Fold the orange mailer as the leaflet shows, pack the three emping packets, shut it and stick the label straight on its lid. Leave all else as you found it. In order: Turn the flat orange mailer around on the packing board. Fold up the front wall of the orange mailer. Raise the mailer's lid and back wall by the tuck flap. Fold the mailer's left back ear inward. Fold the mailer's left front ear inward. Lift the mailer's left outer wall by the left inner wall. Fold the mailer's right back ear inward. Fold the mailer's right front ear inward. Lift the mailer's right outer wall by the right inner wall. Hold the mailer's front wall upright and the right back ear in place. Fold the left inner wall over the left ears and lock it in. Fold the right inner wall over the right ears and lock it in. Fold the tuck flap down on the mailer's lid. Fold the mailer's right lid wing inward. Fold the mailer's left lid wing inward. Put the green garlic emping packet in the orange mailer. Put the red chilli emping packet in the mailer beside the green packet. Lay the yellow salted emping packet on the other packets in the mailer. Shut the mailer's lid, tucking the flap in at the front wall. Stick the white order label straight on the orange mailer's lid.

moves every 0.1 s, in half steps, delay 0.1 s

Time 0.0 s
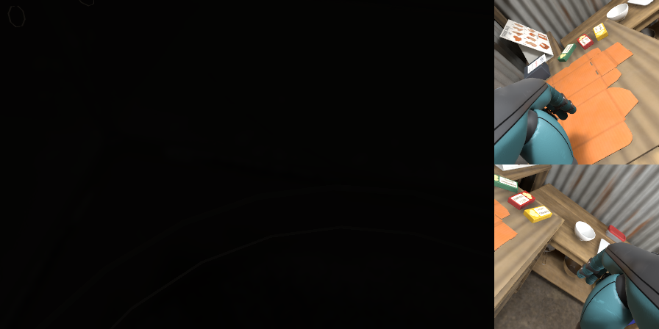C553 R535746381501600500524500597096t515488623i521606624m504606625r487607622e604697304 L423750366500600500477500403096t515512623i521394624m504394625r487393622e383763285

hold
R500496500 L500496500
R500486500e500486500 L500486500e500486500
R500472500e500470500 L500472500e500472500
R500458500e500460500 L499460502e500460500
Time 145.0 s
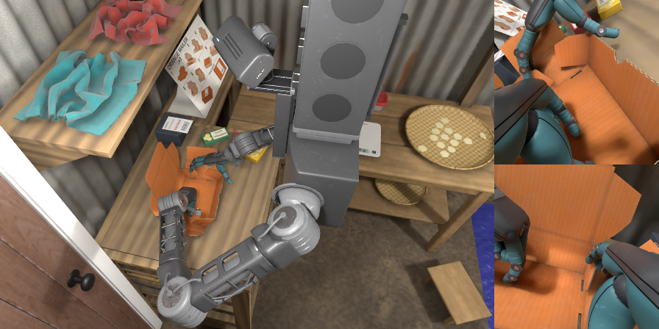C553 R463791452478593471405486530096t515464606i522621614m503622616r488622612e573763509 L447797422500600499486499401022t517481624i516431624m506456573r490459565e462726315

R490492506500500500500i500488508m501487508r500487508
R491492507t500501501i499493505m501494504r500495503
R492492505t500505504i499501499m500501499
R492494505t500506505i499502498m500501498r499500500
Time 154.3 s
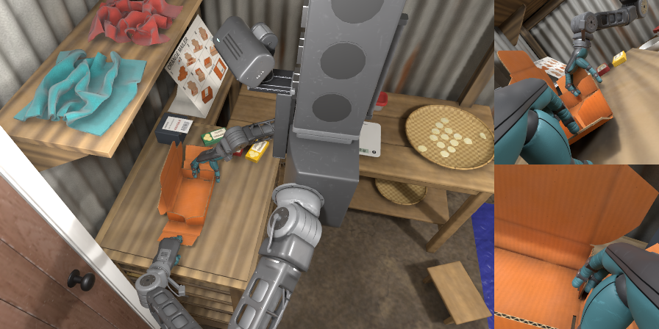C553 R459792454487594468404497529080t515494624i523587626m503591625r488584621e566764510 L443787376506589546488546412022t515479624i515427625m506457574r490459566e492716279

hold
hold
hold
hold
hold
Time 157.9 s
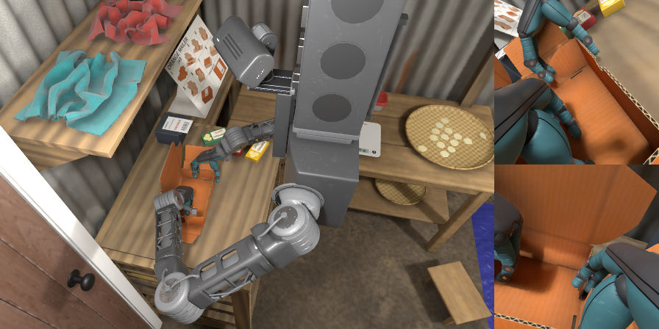C553 R459791454487594468404497529084t515493624i523590625m502593624r488587621e566764510 L444797423499600499485499401015t517478624i516438623m506457571r490459563e460724317

R496466502t501472484i500534485m502536485r500538487 L506522501t497503500i498488502m500500502r500500504
R496458502t499479486i499527487m502529487r501528488 Lt497504501i499488502m500501503
R500472500t498491492i498520487m502517490r500515492 Li499488502r500500504
Rt500497496i498509494m500505496r500509494 Lt496502501i499488502m500499502
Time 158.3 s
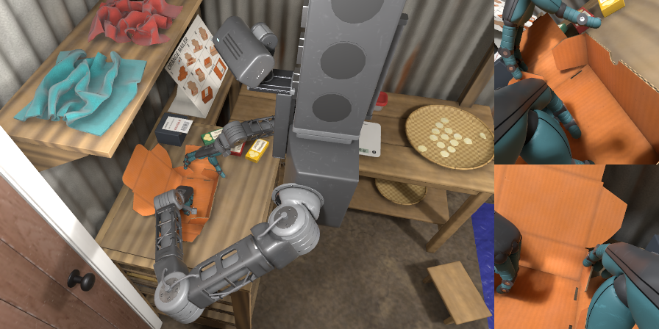C553 R458784455488594468404497529096t514465609i522627610m504629609r488625609e563764510 L444797424499600499485499401021t517481624i516432624m507457573r490460566e460724318

Ri499503498m500501499 Li499489501
L502500501500500500500i499489501
Rm500499501 Lt495501500i499490501
Ri500499500 Lt498500500i499492501
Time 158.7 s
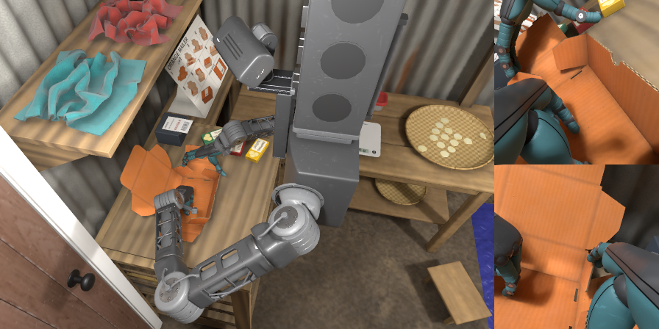C553 R458784455488594468404497529096t516464607i521630607m504630608r488630605e563764510 L445797424499600499485499401027t513482625i515423626m507456574r490460566e460724318

Lt501499500i500501500
Lt502499500i500502500
R500500500 Li500503500
R497484498 L500512496i500503500
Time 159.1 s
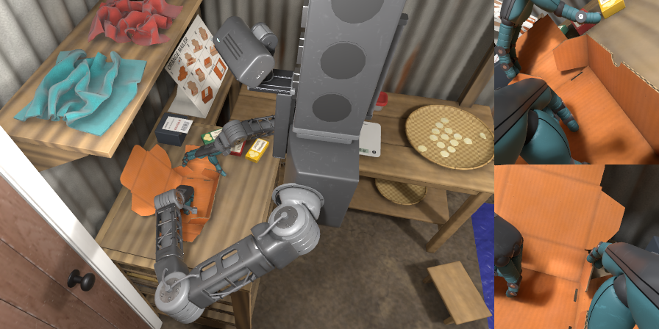C553 R458784455488594468404497529096t516464607i521629607m504630609r488630605e563764510 L445797424499600500484499401026t514481625i515423626m507456574r490460566e460725318

R491460495502502501500 L501524494501500498500i500503500
R485460494500508500500 L502526492i500504500
R482476491497514498500 L505528491t500499500
R479488492496520495500
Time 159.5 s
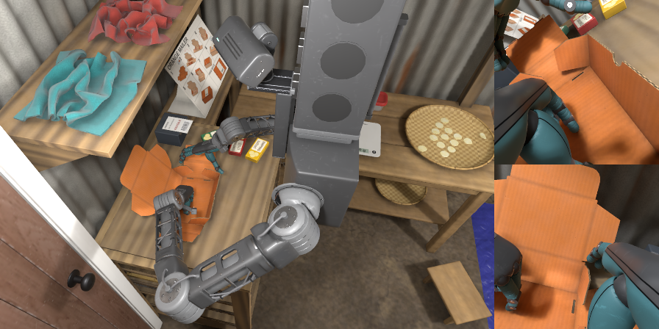C553 R455777453486594468406498534096t516464607i521629607m504630609r488630605e557766507 L444797424499600500484500401026t515481624i515424626m507456574r490460566e461725317

R476490493496522495500 Lt500498500i500504500
R475490492496524495500 Li500504499
R475492492496524495500
R476494490496522495500 Lt500497500i501505499
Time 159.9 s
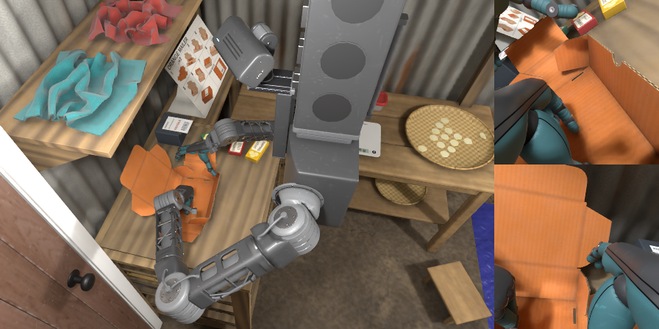C553 R449775452484593467413502550096t516464607i521629607m504630609r488630605e549770498 L444797424499600500484500401025t515481624i515425625m507456574r490460566e461725317

R476498493494520494500
R478502494492518493500
R480504495492518493500
R484506495493516491500 Li500505500
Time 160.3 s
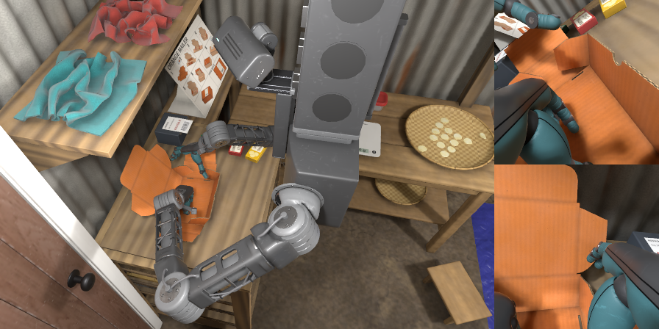C553 R445775450484592465420508560096t516464607i521629607m504630609r488630605e544772492 L444797424499600500485500401025t516481624i515425625m507456574r490460566e460725317

R484504495495514492500
R490504497496508495500
Lt499496500i501505500
Li501506500
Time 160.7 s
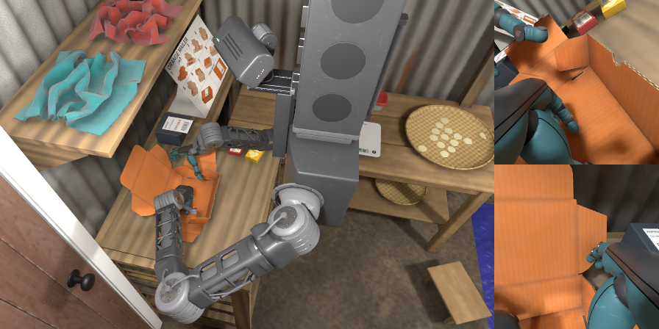C553 R442776450485592463426514566096t516464607i521629607m504630609r488630605e540773487 L444797424499600500485500401025t515481624i515426625m507456574r490460566e461725317

hold
Lt499496501
R507512492
R515526483500502500500
R518534485498500499500 Lt498496500
R515534495496498500500
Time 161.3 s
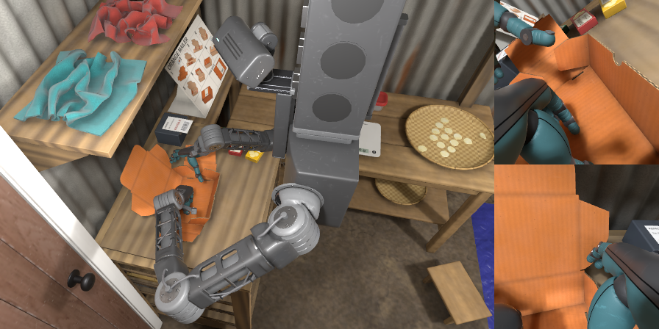C553 R443778448485592464426514566096t516464607i521629607m504630609r488630605e542773487 L444797424499600500485500401023t516480625i515427626m507456574r490460566e460725317

R510532503494496499500
R509530505494494499500
R516520505496490500500e522496525 Li501503499
R528512503498486499500
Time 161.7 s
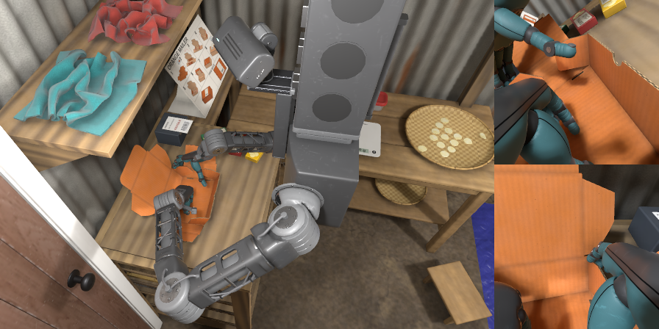C553 R445785448486590459424516562096t516464607i522630607m504630608r488630605e548773490 L444797424499600500485500401023t515480625i515427626m507456574r490460566e460725317

R539510505498482499500 Lt498497499
R545510503499480497500i497497503 Li500500501
R547512507499474497500i496494505 Li500499501
R546516509499470497500i494492506m500498501
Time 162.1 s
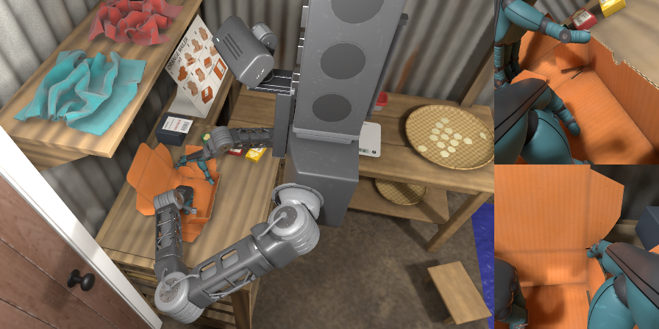C553 R452785449490590458416515551096t516464607i525635603m504631608r488630605e555771497 L444797424499600500485499401022t516480624i516431625m507456574r490460566e460725317

R542522511502470501500i494489508 Lt497498500i499497501
R537528508503474507500i493487509 Li499496501
R529530506504480509500i494486509 Li499495500
R520530502503488507500i494484510m501500500 Li499494500
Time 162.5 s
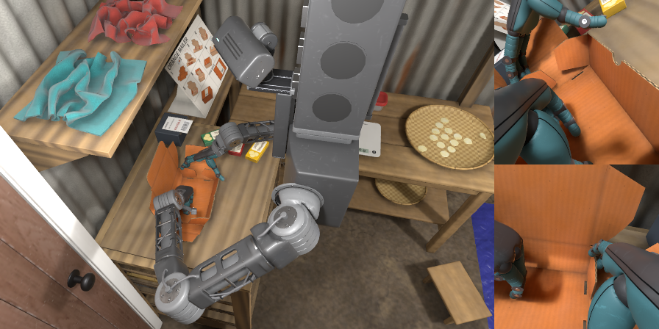C553 R459787451491591460406506534096t515464607i523636602m503629609r488630605e565766506 L444797424499600500485500401022t515480624i515431625m507456574r490460566e461725317

R512528500502494504500i495483511 Li499493501
R508530498502498504500i495483511
R508526498502500501500i496482511 Li499493501
Ri496481511 Li499492501
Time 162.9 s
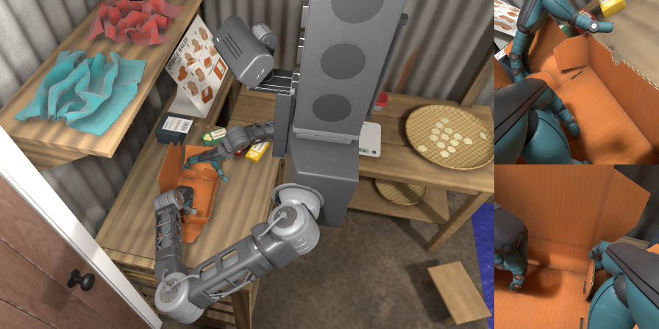C553 R459790452482591463405494531096t515464607i521634604m504629609r488630605e571764507 L444797424499600500485500401021t515479624i515430625m507456574r490460566e461725317

Ri496481511 Lt497499501i499491502
R508518498i496480511 Lt497500501
Rt500502502i497482511m500498502r500498502 Li499490501
R504516500499500495500t500509508i499482513m500488509r500488510 Li499489501
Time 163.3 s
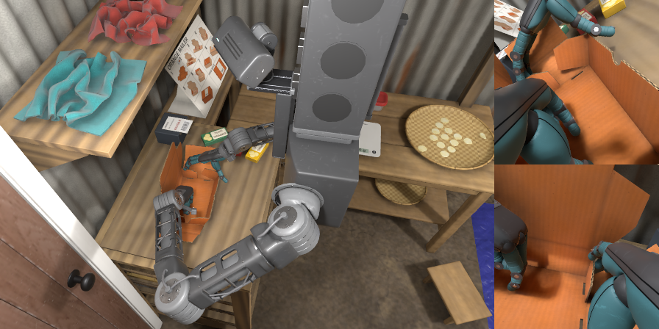C553 R459790452481591464405492531096t515464607i521632605m504629609r488630605e571764506 L444797424500600500485500401021t515479625i515430625m507456574r490460566e461725317

R499514506500500500500t500512509i500484512m500488509 Lt497501500
R496510507500498500500t500501502i500484512m500488509r500487509 Li499490500
R496508507501498498500t499495495i499481512m500488508r500488507 Lt497502500
R495506504i499481512m500496503r500495503 Li499489501
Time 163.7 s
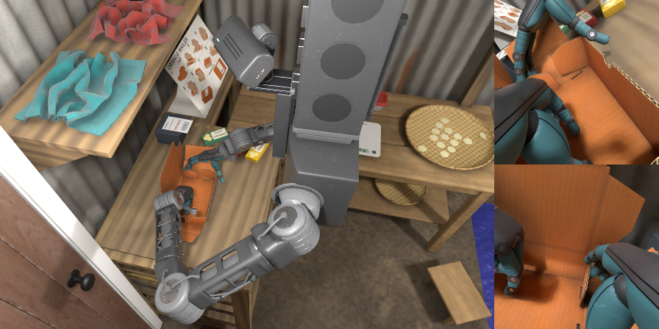C553 R458790454476591465406487531096t516467611i523621616m504614621r488614618e572764507 L444797424499600500485500401023t515479624i515425625m507456574r490460566e461725317

R495500504i498489506m500494503r500495503
R492494505499500497500t499503502i498497501m501498500r500495503 Lt497502501
R491494507500500500500t499507505i498497500m501498500 Li499493501
R491494507t499508506i499499500m501498501r500496501 Lt497503501
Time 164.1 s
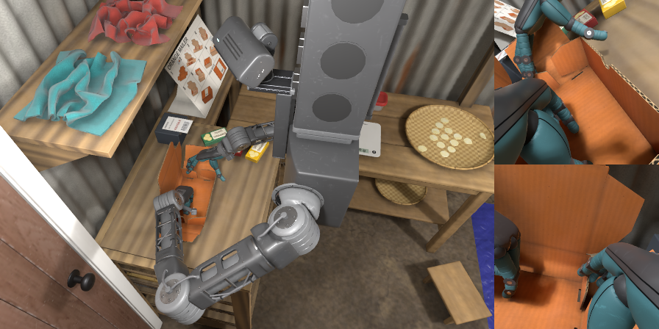C553 R456789454477591465406488531096t515467609i521607624m503610623r488607622e570764507 L444797424499600500485500401023t515479624i515425626m507456574r490460566e461725317

R492496505
R495498504t500504503i500501499m501497501 Li500494500
R499500502 Lt498504500
Rt500503502
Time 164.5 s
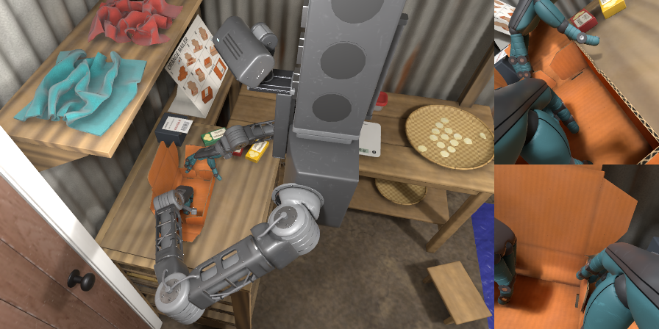C553 R455788455477591465406488531096t515471612i521603625m504608624r488605622e569764508 L444797424499600500485500401025t515479625i515424626m507456574r490460566e461725317

R500500500 Li500496500
hold
Li500496501
Li500497501
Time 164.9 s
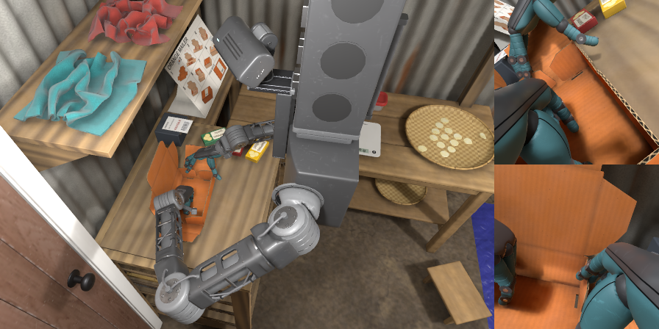C553 R455788455477591465405488530096t514471613i521602625m504608624r488605622e568764508 L444797424499600500485500401025t515480624i515424625m507456574r490460566e461725317

R503504499
R503508499t500502500i500503498m500498501r500499500 Lt498503501i500497501
R505510499t500504502i500501500m500496502r500497500 Li500498501
R505512499t500505503i499500500m500495502r500496500
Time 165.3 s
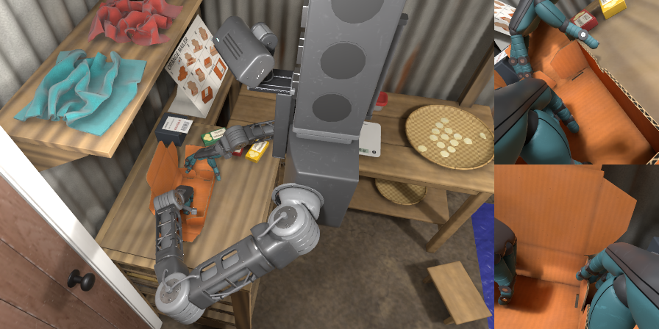C553 R455789455477591465406488531096t515474615i521602626m503607624r488604622e569764507 L444797424499600501485501401025t515480624i515425626m507456574r490460566e461725317

Ri499500500 Li500498500
Rt499504501i499499500m501495501r500498500
Rt499503501 Li500498500
Ri499499500r500498500
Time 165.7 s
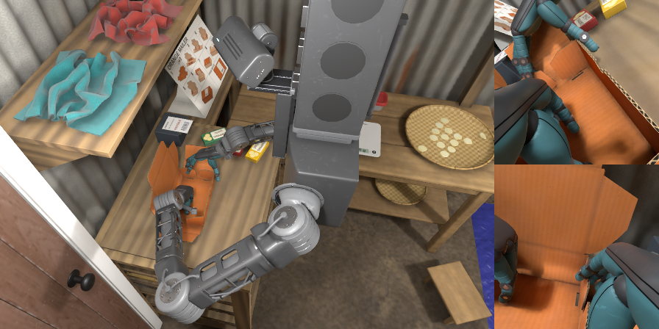C553 R455789455477591465406488531096t516479617i522600626m503606625r488600621e569764507 L444797424499600500485500401025t515481624i515425626m507456574r490460566e461725317

R503508499499500497500t499503501m501495500 Li500499500
R503510499
R503512499t499502501 Lt498502500
R504514500t499502501i499500500m501495501r499499500
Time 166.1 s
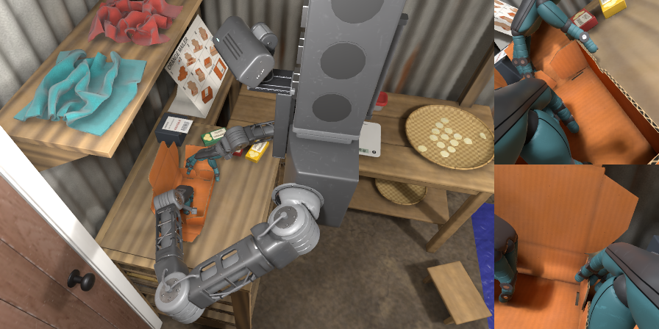C553 R455789455477591465406488531096t516480617i522599626m503605625r488599621e569765507 L444797424499600500485500401025t515481624i515425625m507456574r490460566e460725317

R504514500
Rr500499500 Li500500501
R503512499t499502501
Lt498501501
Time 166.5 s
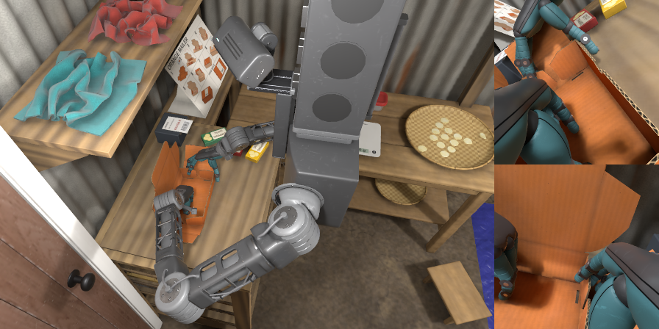C553 R455790455477591465406488531096t517481618i522598626m502604625r488598621e570764507 L444797424499600501485501401026t515481624i515426626m507456574r490460566e461725317

hold
R503510499
L505528491498500499500i500501500
Lt498501500
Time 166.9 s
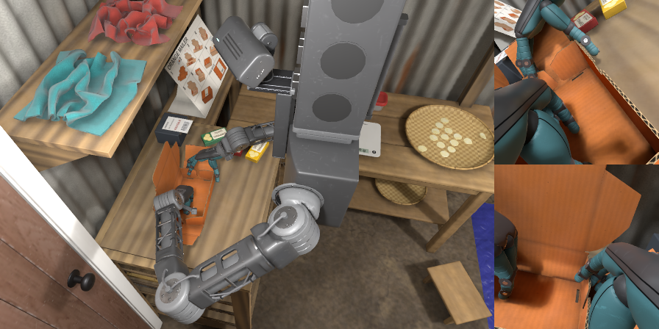C553 R456790455477591465406488531096t516482619i522598626m502604625r488598621e570764507 L444797424499600500485500401025t515481625i515425626m507456574r490460566e461725317

L505526491t498499500i500502499
L505510491t500496499i501506499
L505484491t501491499i501511499m500500498r500500498
L501444487t502486497i502517497m500500497r500500497
L494404478503500499500t500502500i499497500m500500501r500500501e500454465
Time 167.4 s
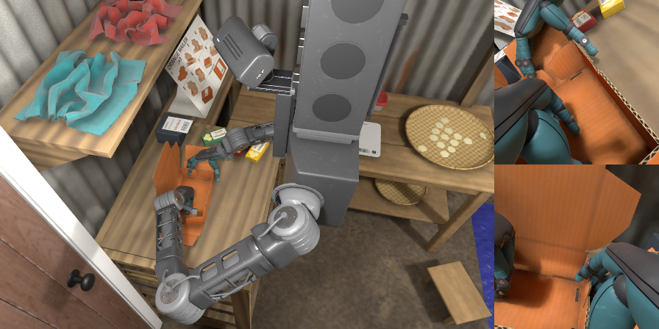C553 R456791455477591465406488531096t516482619i522599626m502604625r488598621e570765507 L445795423500600500485500401015t515475624i516433625m507456573r490460565e461723315

L491400448508500498500t500507501i499491501r500500502e516450438
L490420427513500498500
L494460443508500498500
R501506498
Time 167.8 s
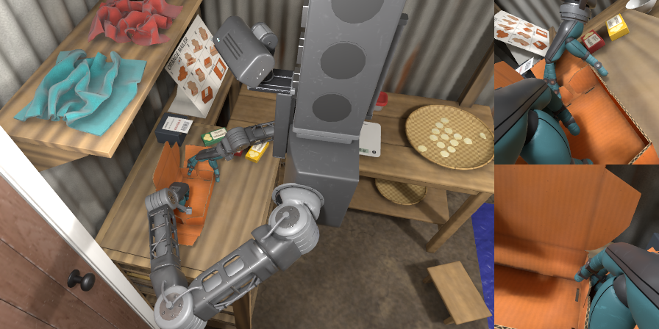C553 R456791455477591465406488531096t515482619i522599626m502604625r488598621e570764507 L443776412500600506485506401022t515478624i515428625m507456575r490460566e466715302

hold
hold
R500500500500500500500 L500500500
hold
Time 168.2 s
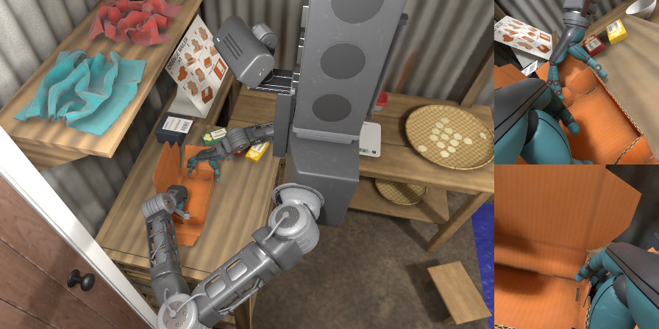C553 R456791455477591465406488531096t515482619i522599626m502604625r488598621e570764507 L443776411501600506485506401022t515479624i515427625m507456575r490459566e466715302

hold
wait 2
R501506498498498499500 L498496492502500501500
R499508497 L496490479504500500500
L491488437513500498500
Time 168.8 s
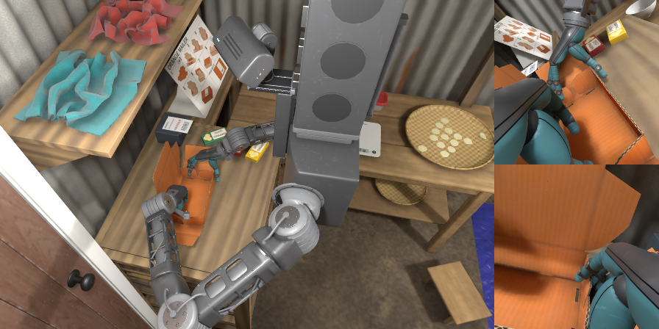C553 R456791455477591465406488530096t515482619i522599626m502604625r488598621e570764507 L443775411501600507485507401022t515479624i515427625m507456575r490459566e466715301

R501508498499500497500 L485492396521500496500
R502508497 L484498374524500495500
L483502376525500496500
L484516381526500495500
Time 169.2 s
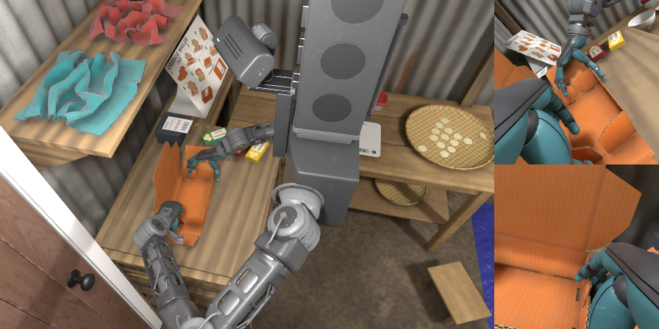C553 R456791455477591465405488530096t515482619i522599626m502604625r488598621e570764507 L440773390503598521485522404022t515479624i515427625m507456575r490459566e484712283

L485530389526500495500
R501506498 L487542404524500495500e537494478
L490544422520500498500
L494528455512500500500
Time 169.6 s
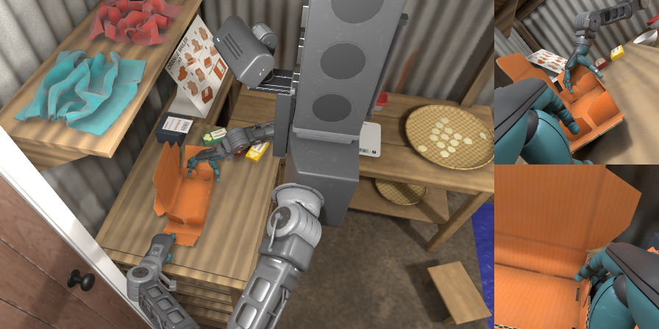C553 R456791455477591465405488530096t515482619i522599626m502604625r488598621e570764507 L438779368506592539486539409022t515479624i515427625m507456575r490459566e493711277

hold
hold
hold
hold
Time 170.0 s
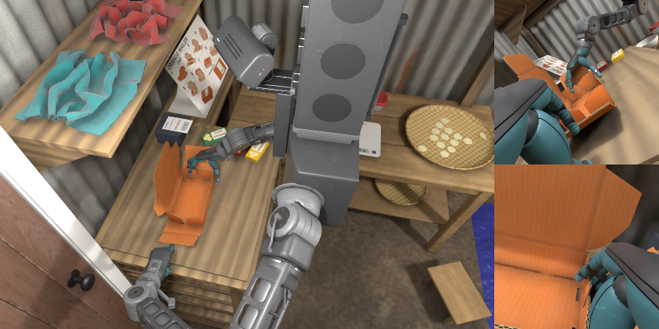C553 R456791455477591465405488530096t515482619i522599626m502604625r488598621e570764507 L437782365505591542486542410022t515479624i515427625m507456575r490459566e494711277

hold
L500502500
L502502501
hold
hold
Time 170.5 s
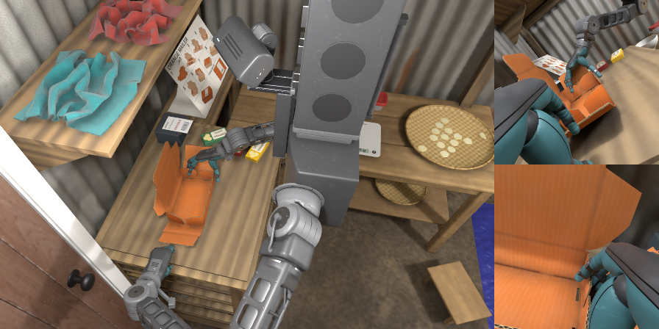C553 R456791455477591465405488530096t515482619i522599626m502604625r488598621e570764507 L438782365506591542486542410022t515479624i515427625m507456575r490459566e494711277

hold
L504526505511500497500
L507550511518500497500
L510552522518500497500
L507530532515498498500
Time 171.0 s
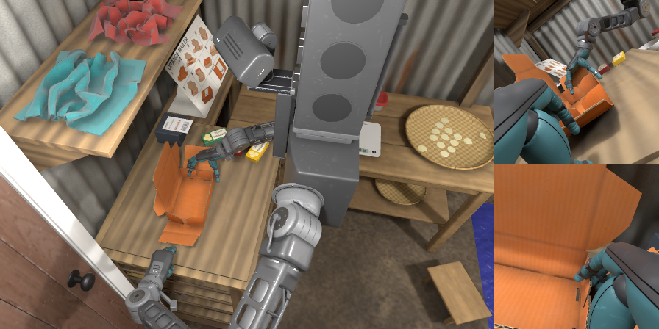C553 R456791455477591465405488530096t515482619i522599626m502604625r488598621e570764507 L438787366507588548487548413022t515479624i515427625m507456575r490459566e493715279

L507500539
L507474544503500499500
L506460548502500501500
L509460552504500500500
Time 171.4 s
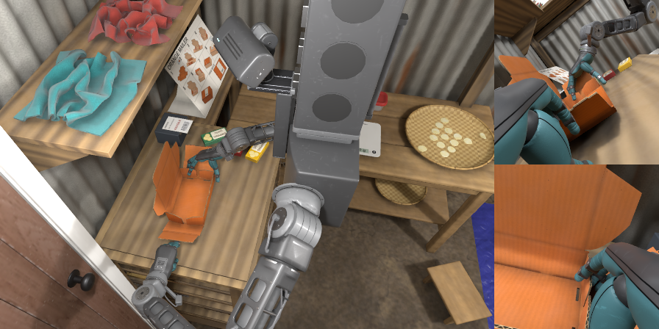C553 R456791455477591465405488530096t515482619i522599626m502604625r488598621e570764507 L440787376508584554488555417022t515479624i515427625m507456575r490459566e491719281

L510464557507500500500
L510466562510500499500e495524513
L510472569518500497500e497544521
L511482572524500495500e501562529
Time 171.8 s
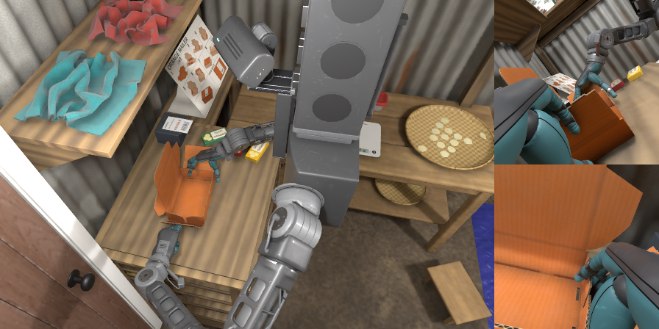C553 R456791455477591465405488530096t515482619i522599626m502604625r488598621e570764507 L442779388508580559488560421022t515479624i515427625m507456575r490459566e490724284

L509494559526500495500e508568533
L507506544525500496500e514566532
L505512538e509554531
L507516544500500500500e501538529
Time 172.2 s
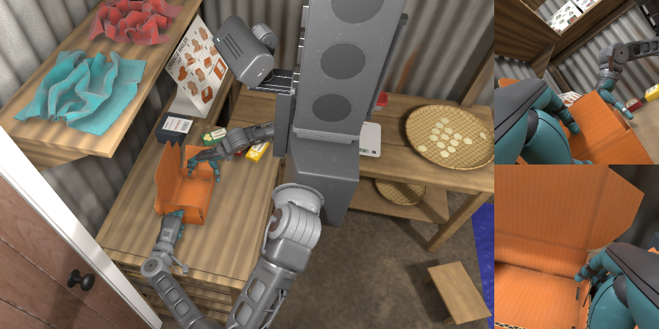C553 R456791455478591465405488530096t515482619i522598626m502604625r488598621e570764507 L444778401510568572490573432022t515479624i515428625m507456575r490459566e492737290

L506516541485500502500
L506520534472500504500
L505520526459500506500i500499501
L506522522449500507500
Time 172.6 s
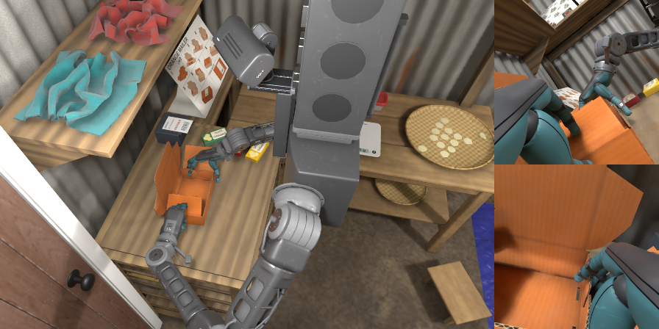C553 R456791455477591465405488530096t515482619i522598626m502604625r488598621e570764507 L445782408509578562489563423022t515479624i515428625m507456575r490459566e486736293

L505520519443500510500
L504520516438500510500
L503520514438500510500
L501520510441500509500
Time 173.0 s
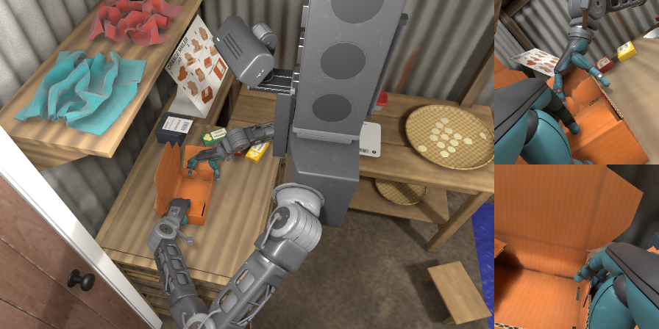C553 R456791455477591465405488530096t515482619i522598626m502604625r488598621e570764507 L445787411504597525485526404023t515479624i515427626m507456575r490459566e473725299

L498514503462498505500
hold
Li500501499
L500502500
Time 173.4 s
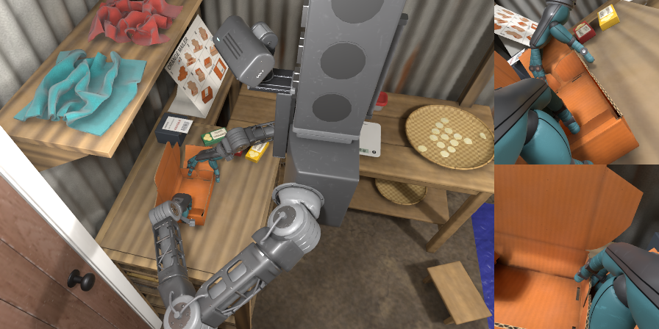C553 R456791455477591465405488530096t515482619i522598626m502604625r488598621e570764507 L445789411501600504486504401023t515479624i515426626m507456575r490459566e468723303

L500502500499500502500t500496500
L498506499495500501500i500499500
L498508496490500501500t500496500
L498510496487500502500t500497500
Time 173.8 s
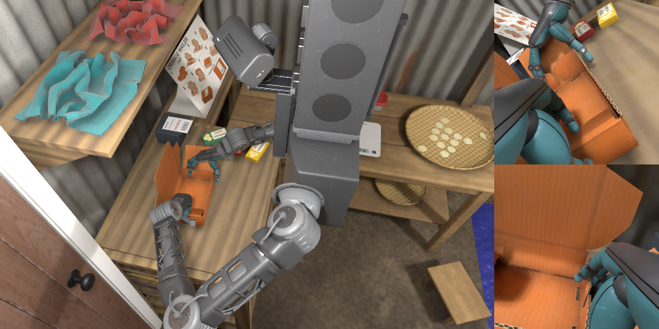C553 R456791455477591465405488530096t515482619i522598626m502604625r488598621e570764507 L445790411500600501486501401020t515476624i515426625m507456575r490459566e467723304

L499508495489500503500t500497500i500499500
L499506495t500497500
L500506493t500497500i500499500
L500504493498500499500t500497500
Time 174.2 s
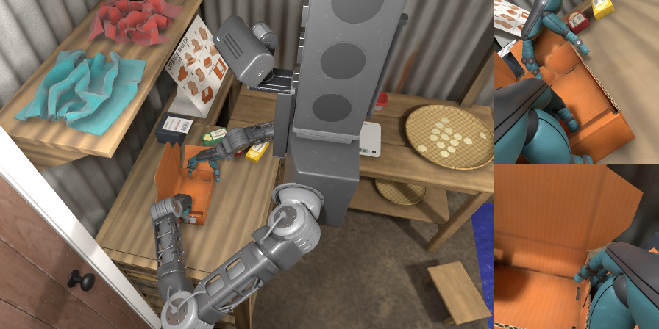C553 R456791455477591465405488530096t515482619i522598626m502604625r488598621e570764507 L445791410498600496485495401017t516472624i515424625m507456575r490459566e466722305

L500504493i500499500
L500504493t500495499i501507500m500501499r500500499
L500504493m500501498r500500498
L500504493m500501497
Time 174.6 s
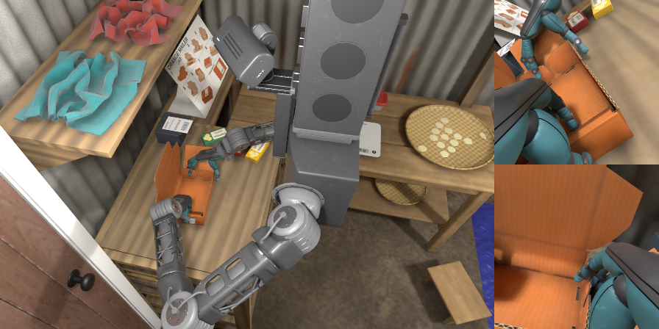C553 R456791455478591465405488530096t515482619i522598626m502604625r488598621e570764507 L445791409499600495485495401014t516469624i515424625m507456574r490459566e466722305

L500504493503500499500t500496499i500507499r500500498
L500502493511500497500t500495499e509498485
L500502493521500496500i500507499
L499502490525500496500t500494498m500501499r500500499
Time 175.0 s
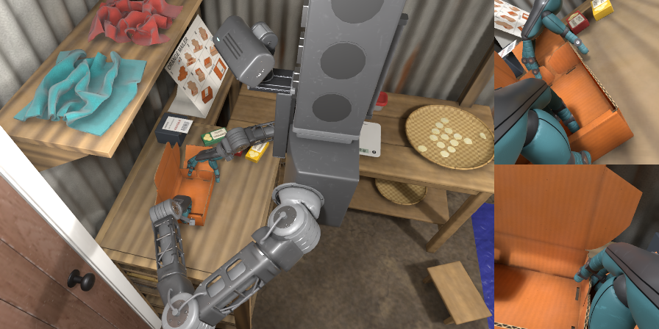C553 R456791455478591465405488530096t515482619i523598626m502603625r488598621e570764507 L445791409500600500485500401012t516468624i515426625m507456572r490459563e468722302

L498502492524500495500t500493498i501508499
L499502495515500498500t501493498i501509499m500500499
Lt501493498r500500499
Lt501491498i501510498
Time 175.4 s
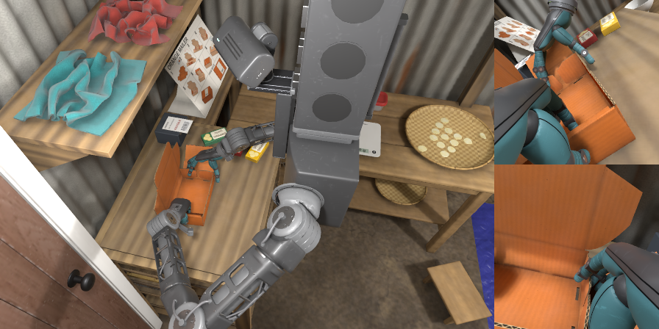C553 R456791455478591465405488530096t515482619i523598626m502603625r488598621e570764507 L444791408501599513485514402009t516466623i515428625m507456570r490459563e472724299

Lt501490498i501511498
Lt501489497i501512497m500500499
Lt501487496i502513497
Lt501486496i502513497r500499499
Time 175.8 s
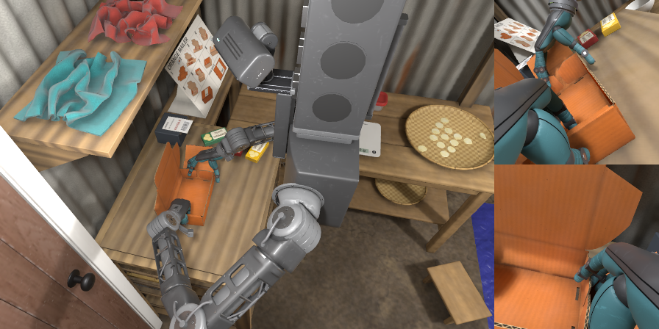C553 R456791455477591465405488530096t515482619i522598626m502603625r488598621e570764507 L444791408501599514485514402005t516464623i516432625m507456569r490459562e472724299

Lt501485495i501512497
Lt501484494i501513496
Lt501483494i501514496m500500499r500500499
Lt501483493i502515495
Lt502482493i503516495
Lt502481492i503517494
Lt502480492i503518494m500500499r500500499
Lt502479491i502519494
